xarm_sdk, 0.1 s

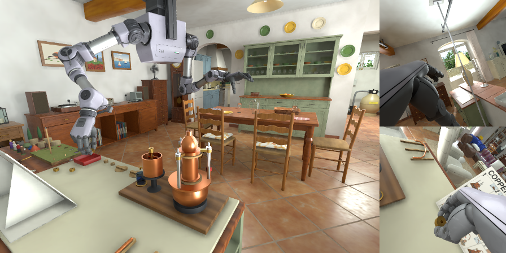R 241 -570 188, -14 12 -98, 65 -74 -18, 20, tips 15 28 124, 22 63 125, 5 63 125, -12 43 56, -28 40 51. L 457 249 426, 66 -26 -71, -75 -13 -65, 96, tips 15 12 123, 26 -105 124, 5 -106 125, -16 -106 122, -40 -102 103. Base. Camera 1056 -781 467, -69 68 -25, 70 71 -1
right.set_servo_cartesian([241.5, -570.5, 187.7, -169.6, 1.2, 41.5])
right.set_gripper_position(175)
right.move_thumb(14.8, 28.3, 124.3)
right.move_index(21.9, 63.3, 125.2)
right.move_middle(5.0, 63.0, 125.5)
right.move_ring(-11.7, 42.5, 55.8)
right.move_little(-27.8, 40.2, 50.8)
left.set_servo_cartesian([456.6, 248.6, 426.1, -137.4, -16.3, -94.6])
left.set_gripper_position(850)
left.move_thumb(15.0, 12.0, 123.1)
left.move_index(25.9, -105.4, 124.4)
left.move_middle(5.0, -106.2, 125.3)
left.move_ring(-16.1, -106.3, 121.7)
left.move_little(-39.7, -102.0, 103.2)
base.move(0.0, 0.0, 0.0)

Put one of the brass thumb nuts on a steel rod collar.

right.set_servo_cartesian([285.8, -541.7, 204.9, -166.1, -0.5, 54.1])
right.set_gripper_position(47)
right.move_thumb(15.8, 38.8, 122.1)
right.move_index(21.9, 58.3, 123.9)
right.move_middle(5.0, 56.9, 123.3)
right.move_ring(-11.6, 42.1, 55.9)
right.move_little(-27.5, 40.0, 51.2)
base.move(0.0, -0.1, 0.0)
